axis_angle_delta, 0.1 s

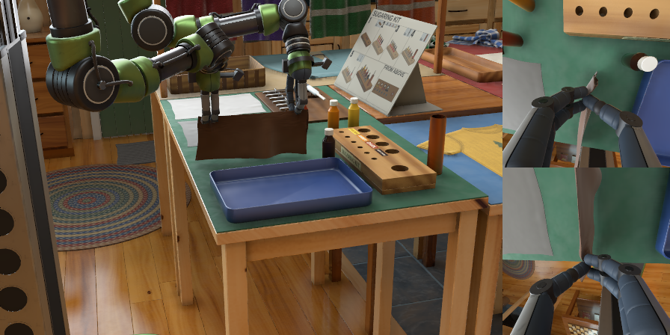R 339 151 925, -3 24 -97, 10 -96 -24, 0, tips 0 -4 142, 12 6 144, -12 7 144. L 568 174 925, -1 11 -99, 10 -99 -11, 0, tips 0 4 142, 12 -6 145, -12 -6 144. Base. Camera 271 -1400 1389, 10 93 -36, 99 -12 -3

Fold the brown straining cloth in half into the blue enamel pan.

right position: 0.0 0.0 1.7; rotation: 0.98 0.18 0.00 3.1; thumb: 0.0 1.9 -1.1; index: 0.0 -1.5 -0.8; middle: 0.0 -1.6 -0.8
left position: 0.0 0.0 1.7; rotation: 1.00 0.07 0.00 1.1; thumb: 0.0 -1.8 -1.1; index: 0.0 1.7 -0.9; middle: 0.0 1.6 -0.8
base: 0.0 0.0 0.0
